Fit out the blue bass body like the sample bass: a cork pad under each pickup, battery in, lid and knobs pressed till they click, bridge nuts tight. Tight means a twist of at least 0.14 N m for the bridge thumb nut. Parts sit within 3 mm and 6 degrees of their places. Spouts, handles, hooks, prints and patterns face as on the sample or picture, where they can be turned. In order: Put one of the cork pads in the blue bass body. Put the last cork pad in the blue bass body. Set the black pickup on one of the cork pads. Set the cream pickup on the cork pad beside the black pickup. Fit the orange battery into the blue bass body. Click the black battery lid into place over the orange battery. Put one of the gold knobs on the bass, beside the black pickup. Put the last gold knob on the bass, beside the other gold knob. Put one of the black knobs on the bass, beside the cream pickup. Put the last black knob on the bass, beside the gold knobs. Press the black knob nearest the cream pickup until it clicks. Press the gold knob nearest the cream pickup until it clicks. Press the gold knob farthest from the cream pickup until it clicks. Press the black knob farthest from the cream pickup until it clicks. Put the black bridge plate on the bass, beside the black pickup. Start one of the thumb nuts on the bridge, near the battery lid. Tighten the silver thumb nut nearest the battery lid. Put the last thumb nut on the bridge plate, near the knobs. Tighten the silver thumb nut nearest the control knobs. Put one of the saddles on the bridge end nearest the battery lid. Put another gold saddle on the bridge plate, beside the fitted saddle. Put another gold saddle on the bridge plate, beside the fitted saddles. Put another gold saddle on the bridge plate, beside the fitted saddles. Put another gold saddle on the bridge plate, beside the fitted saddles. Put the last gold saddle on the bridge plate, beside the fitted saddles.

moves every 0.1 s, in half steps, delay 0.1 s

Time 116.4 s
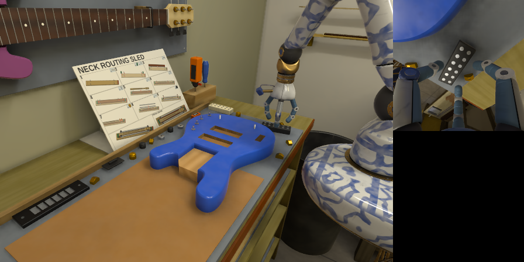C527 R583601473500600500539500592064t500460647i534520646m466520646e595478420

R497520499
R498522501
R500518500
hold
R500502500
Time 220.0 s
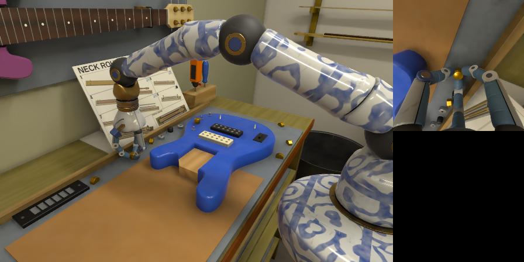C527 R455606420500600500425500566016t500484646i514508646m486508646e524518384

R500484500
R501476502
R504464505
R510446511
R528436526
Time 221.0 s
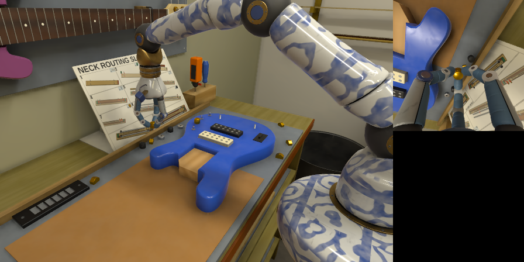C527 R472586436500600500425500566015t500484646i513507646m486508646e534505389

R589498587
R588500585
R587500583
R584500580
R573500572
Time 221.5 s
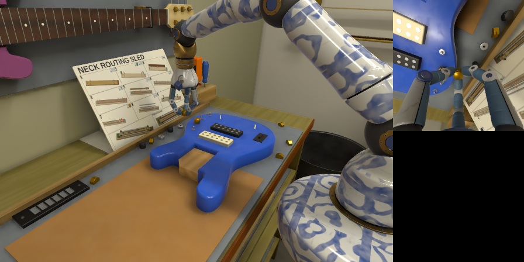C527 R494586457500600500425500566015t500484646i513507646m486508646e546501399

R560500559
R545500543
R532500529
R516504515
R506510506
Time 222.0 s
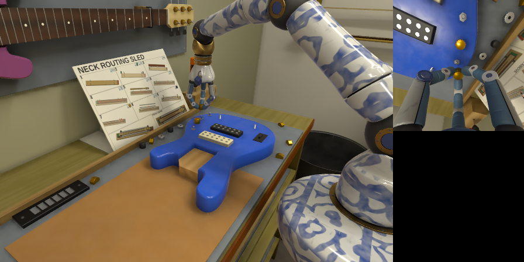C527 R510586472500600500425500566015t500484646i513507646m486508646e552503406

R501512502
R500510500
hold
hold
hold
hold
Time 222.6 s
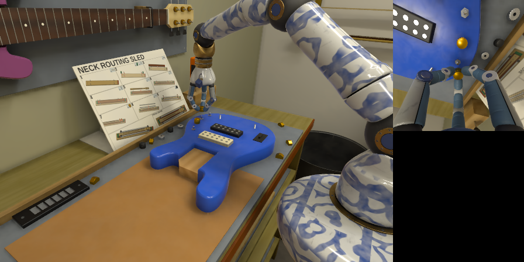C527 R510589472500600500425500566015t500484646i513507646m486508646e552504407

R499502498
R501504496498498501500
R500504494496500501500
R500504494496500501500
R499504492496500501500
R499504492
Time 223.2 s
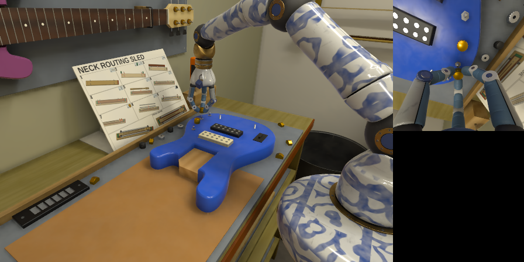C527 R510589471499600498424501566015t500484646i513507646m486508646e553504407

R500504494498500501500
R501506497
R500508500
R500508500
R500508500
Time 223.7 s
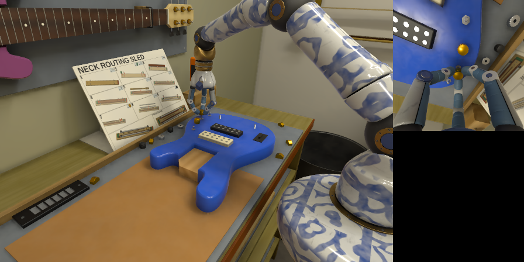C527 R510591470499600497424501565015t500484646i513507646m486508646e553504407

R502508499
R502506499
R500506500
R500506500
R500506500
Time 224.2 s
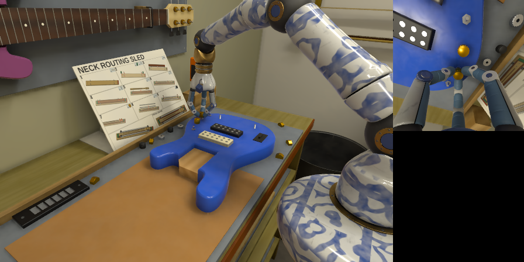C527 R510593470499600496424501565015t500484646i513507646m486508646e553505408

R500506500
R500506500
R500504500
R500506500
R500508500
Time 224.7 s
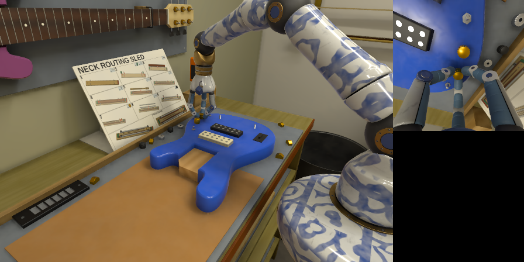C527 R510595470499600497424501565015t500484646i513507646m486508646e552506408

R500500500
hold
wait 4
Rt500505498i492496496m507496497
Rt500502499i497498499m503499499
R500500500t500499500i501500500m499500500
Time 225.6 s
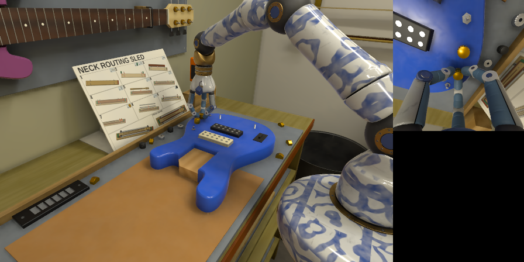C527 R510595470499600497424501565017t500483646i514507646m485508646e552506408

Rt500499500i501501500m499501500
Rt500498500i502501500m499501500
Rt500498500i502501500m498501500
Rt500494500i505503500m495503500
Rt500493500i506504500m494504500
Rt500494501i506504501
Rm497502501
Rm498501501
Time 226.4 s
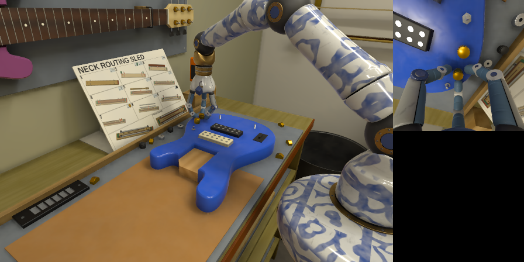C527 R510595470499600496424501565032t500476646i520511646m479512646e552506408

Rt500499500
R500498500
R500494500
R500490500
R500488500
R500490500500504500500
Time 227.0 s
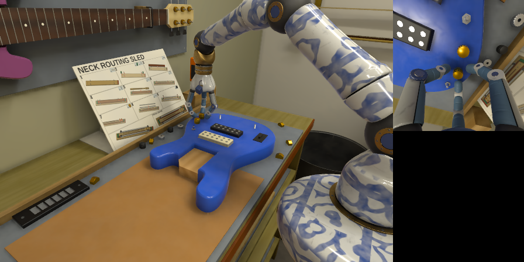C527 R510594470499600497424501565036t500474646i522513647m478513647e552505408

R497490499501518502500
R493488498500532506500
R484488497500546511500
R475490496500560513500
R470494494497570514500
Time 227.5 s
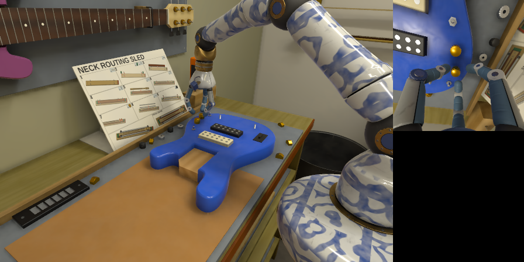C527 R508591470494600498441498581036t500474646i522513647m478513647e553503406

R468496493495578517500
R468498494492584518500
R468498494488588521500
R468498494485588523500
R470500494481590524500
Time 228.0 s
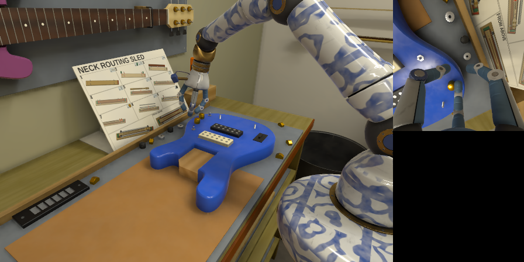C527 R499590468478598502512501599036t500474646i522513647m477513647e551500402

R470500494477590523500
R468500493475588524500
R468504493473584525500
R468506494471580525500
R470508494468574524500
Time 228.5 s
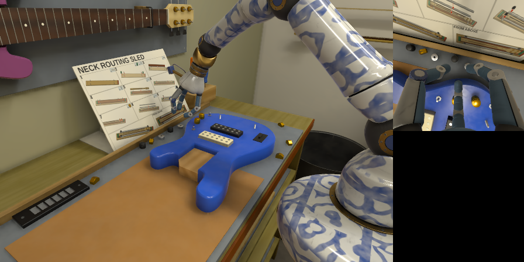C527 R489590467460591507577530556036t500474646i522513647m477513647e550498398

R472512493470566523500
R475516494471558521500
R477520495474550518500
R484520497483534512500
R491518499492516507500
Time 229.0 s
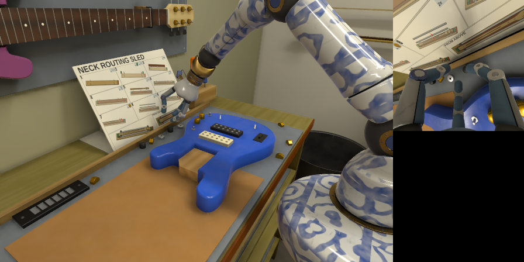C527 R481594465447584510584554493036t500474646i522513647m477513647e548499398

R497514499497506503500
R500510500498502501500
R499510498
R500514500
R500512500
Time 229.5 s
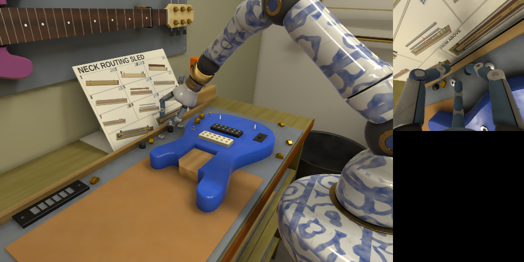C527 R480597465445583511581556484036t500474646i522513647m477513647e548501400

R500506500
hold
R500502500
hold
hold
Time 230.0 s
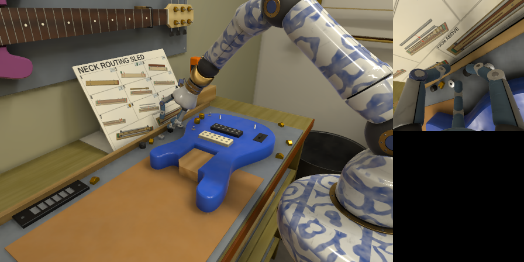C527 R480599465445583511581556484036t500474646i522513647m477513647e548502400

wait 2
R501504502
R499508503
R499508503
R499508503
R501508502
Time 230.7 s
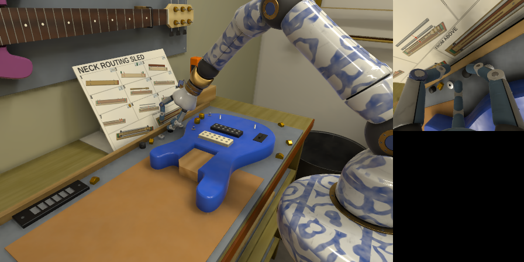C527 R480601466445583511581556484036t500474646i522513647m477513647e547503401

R500508500
R500510500
R500510500
R500510500
R500508500
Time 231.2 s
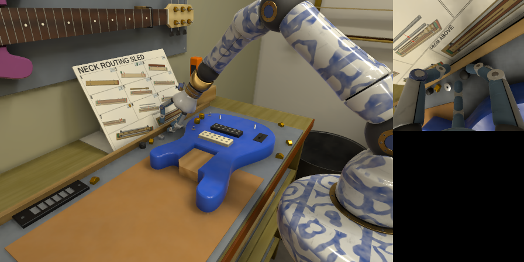C527 R479603466445583511581556484036t500474646i522513647m477513647e547504402

R500506500
R500504500
R500504500
hold
R500500500
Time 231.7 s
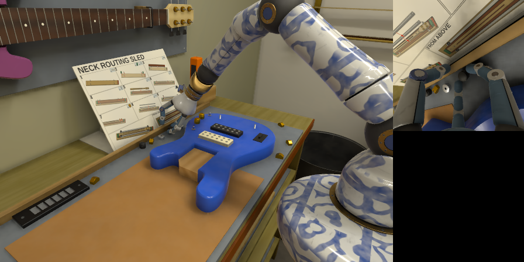C527 R479605466445583511581556484036t500474646i522512647m477513647e547505403

Ri501501500
hold
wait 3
R500498500i501502500
hold
Ri500501500
